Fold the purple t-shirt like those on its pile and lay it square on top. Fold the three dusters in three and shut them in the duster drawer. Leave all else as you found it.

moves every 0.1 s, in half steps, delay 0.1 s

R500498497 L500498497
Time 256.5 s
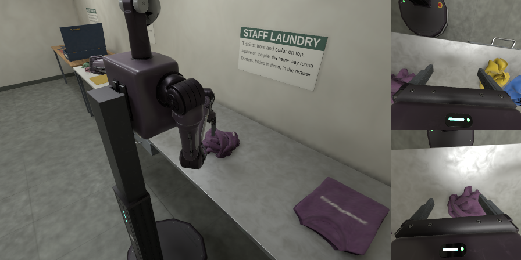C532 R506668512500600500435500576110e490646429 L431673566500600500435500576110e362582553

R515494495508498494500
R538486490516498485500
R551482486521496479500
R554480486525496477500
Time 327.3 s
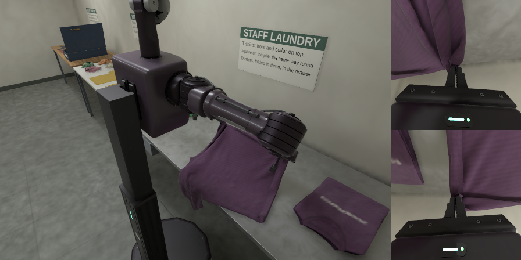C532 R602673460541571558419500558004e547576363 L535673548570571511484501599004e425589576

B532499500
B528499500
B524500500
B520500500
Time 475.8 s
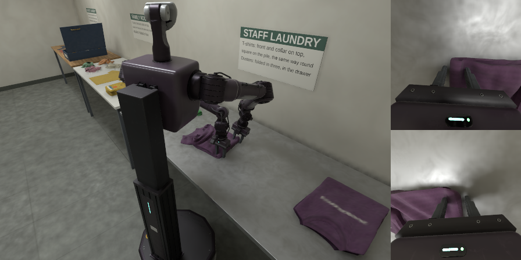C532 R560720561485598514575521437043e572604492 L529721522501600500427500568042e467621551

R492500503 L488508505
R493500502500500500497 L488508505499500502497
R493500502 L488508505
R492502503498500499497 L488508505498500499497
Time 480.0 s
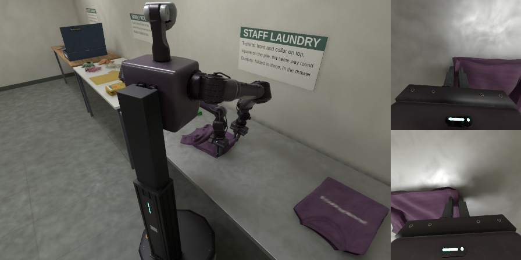C532 R558720563484598513574521437013e570605495 L527721524501600500427501568009e465622553

R485456511501500498497 L484456513500500500506
R482452511 L482452511
R482450511500502500500 L477452514502502504500
R480450514500504500500 L472452521505502507500e499470523
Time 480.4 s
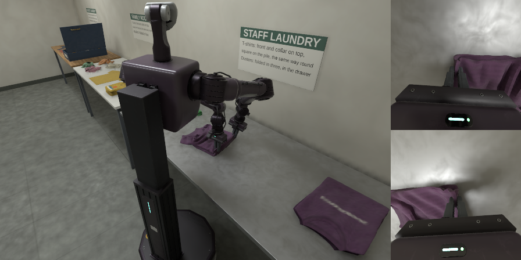C532 R555712565485598514575520437007e572600494 L524713527501600500427501568008e462619559

R480452517500504500497 L472452523506502508500e505456525
R478454516499504502500e495476515 L471452525506502508500e510444525
R477452517500506500500 L469452524506502508500e512436523
R477452517500506500500 L469452524506504508500e511432520
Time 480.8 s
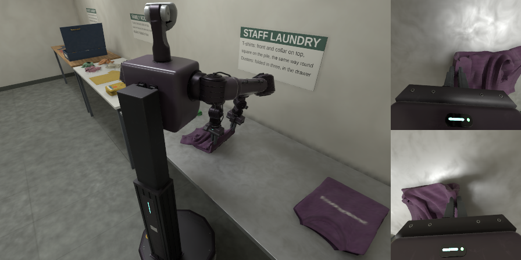C532 R552702568485598514573521434006e573595495 L519702532496600504428495570008e462610565

R477452517500504500500 L469452524506504508500e510432516
R477452514500504500506 L469452524508502507500e511428512
R478452516500504500500 L469452524508502507500e508426509
R477452517500506500500 L469452524506502508500e501438508
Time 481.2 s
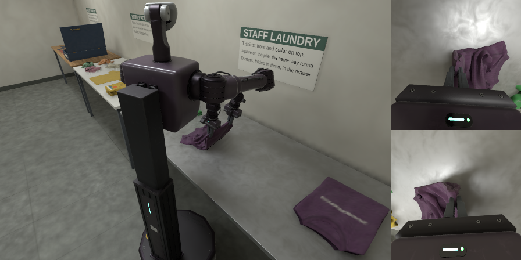C532 R547690573486598515570520431006e572589497 L512690538491599510431486571008e464590570

R477452517500506500500 L469450524506502508500e491460511
R478452516502506501500 L469452524506504508500e488470511
R483448514505508504500 L472450526509508508500
R487446510509512508500 L472446529511512509500e501430496
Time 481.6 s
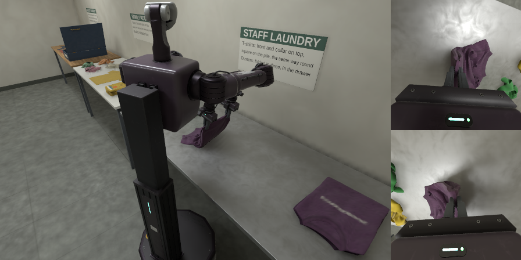C532 R543681577486598516567521429007e571586499 L507681543486598514433480571008e462584572

R489444509512514508500 L474444530512514510500e509406484
R489444509513514509500 L475444529512516510500e508412478
R489444509512514510500 L475444529512516510500e502414476
R488446511511516509500 L474446530512514508500e499418470
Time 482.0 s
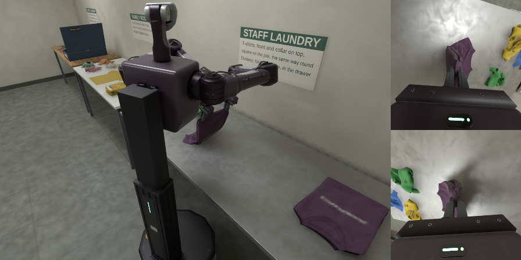C532 R541667579482595526557532424006e576582492 L501668551481595526444468576008e463562568

R487444512512516508500 L473446532512514508500e495420466
R487444512513514509500 L471444533512514510500e493418459
R488444511513514509500 L473444532512514510500e491426458
R492446506512514508500 L477446527512514508500e485446471
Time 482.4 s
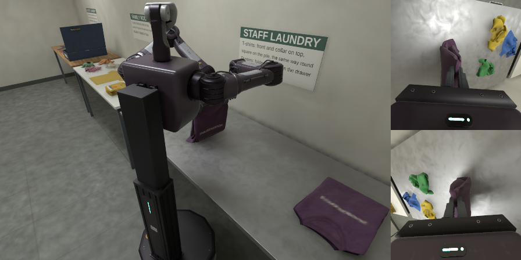C532 R539657582479591536547541422006e578581488 L496657557479591535453459578008e461548562

R495456496509516505500 L486458522510516506500e485466484
R502468489507518504500 L494468519507518504500e491478489
R506474484507520501500 L498474517509518502500
R504474483507520501500 L501474514507520501500
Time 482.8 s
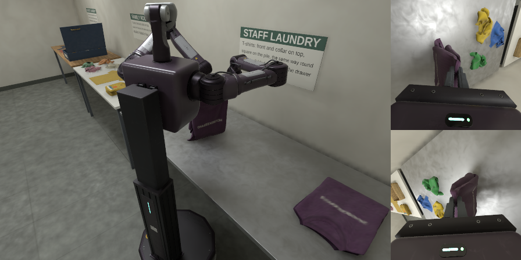C532 R539647581482587546534549420006e581579481 L494647563481587545466451580008e458537557

R504474483507518501500 L502474513507520501500e489472480
R506472481507518501500 L500474513507520501500e489464467
R504472480507520501500 L500474513507520501500e488470474
R506474481507520501500 L500472513507518501500
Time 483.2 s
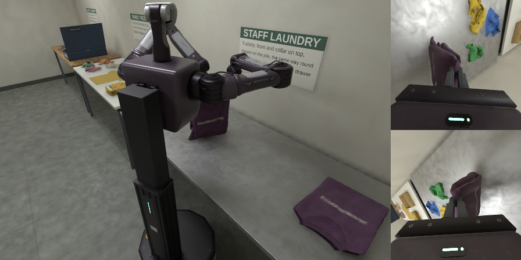C532 R540642578487585552524553419006e583579476 L494643566487585552477447582008e456532553

R506474484507518501500 L500474516507518501500
R506474484507518501500 L501474517507520501500
R504474483507520501500 L501474514508520499500
R506474481507520501500 L500474513508520499500
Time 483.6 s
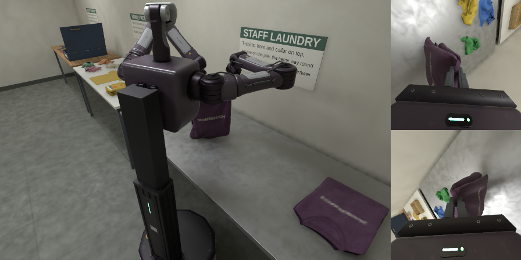C532 R542637574495581558511558419006e585578471 L495637569494582557490442581008e452528551

R504472480507520501500 L500474513509520502500
R506472481507520501500 L500472513509518502500
R506474481507518501500 L501472514507518501500
R506474481507518501500 L502474513507520501500
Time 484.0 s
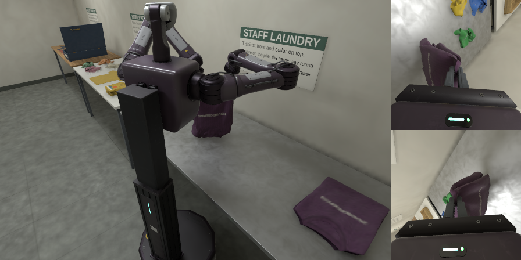C532 R544631570503578562499562422006e585576467 L496631572502578562502438578008e447524549

R507472482507520501500 L501474514507520501500
R504474483507518501500 L501476511507518501500
R502484489504510501500 L498484506e485500508
Le495504509
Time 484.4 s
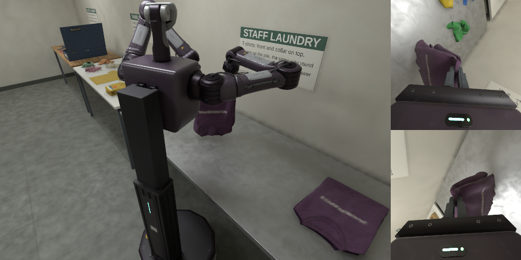C532 R546626566511575566487567426006e586575465 L497626575511575565513434574008e441521549

hold
hold
hold
hold
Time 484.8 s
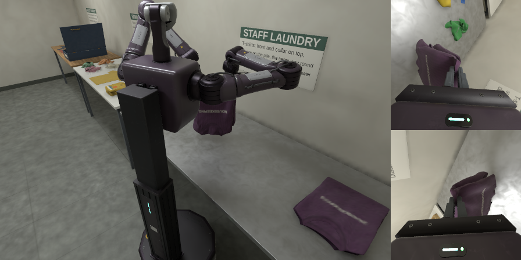C532 R546625566512574566486567427006e586575464 L497625576512575565514434573008e440522550

L496498499
hold
hold
hold
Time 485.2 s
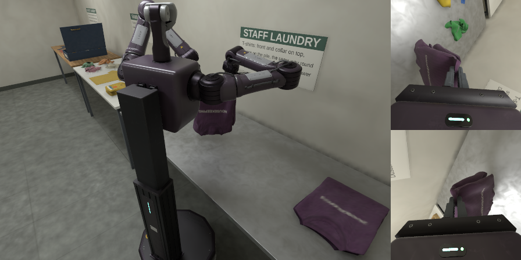C532 R546625566512574566486567427006e586575464 L497625576512575566514433573008e440522550

hold
hold
hold
hold
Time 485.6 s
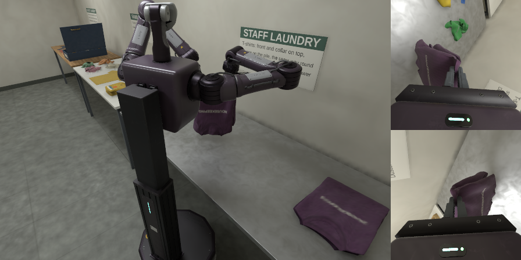C532 R546625566512574566486567427006e586575464 L497625576512575565514434573008e440522550

hold
R496488499e500484503 L497488497e500490503
R496470499e500466503 L497472497e500474503
R496458499e500460503 L496458499e500462503
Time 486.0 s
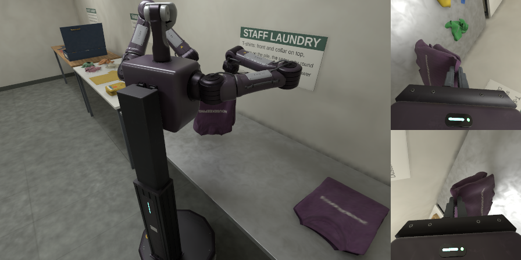C532 R546624566512574566486567427006e586573464 L497624576512575565514434573008e440521550

R495456496e500460503 L496456499e500460503
R497464497e500466503 L496466499e505466504
R498480499e500480503 L497482497e505480504
L498494499e503494503
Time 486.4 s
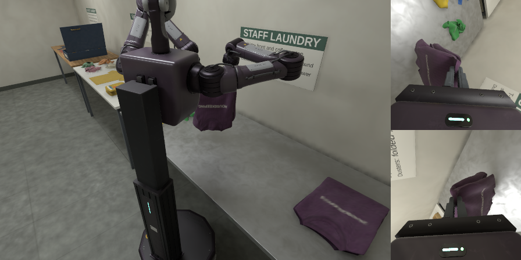C532 R546616566512574566487567427006e586564464 L497616576512575565514434573008e440512550

L497498500
hold
hold
R494496498
